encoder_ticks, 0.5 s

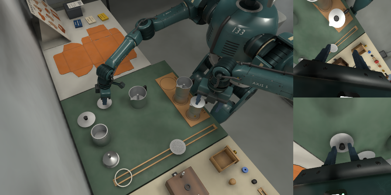R joints 75 13 -86 39 -108 71 -136, 657 -178 818, 19 -5 -98, 27 96 0, 35. L joints 135 52 -125 131 112 -76 102, 330 199 1021, 0 -1 -100, -56 83 0, 70. Torso joints 384. Base. Camera 750 447 1674, -28 -50 -82, -87 49 0
2902,2199,1073,2495,822,2857,503,35,3588,2642,625,3538,3325,1187,3207,70,384,0,0,2048

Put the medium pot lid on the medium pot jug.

2896,2193,1072,2485,821,2849,499,9,3588,2643,625,3538,3325,1187,3206,70,384,0,0,2048
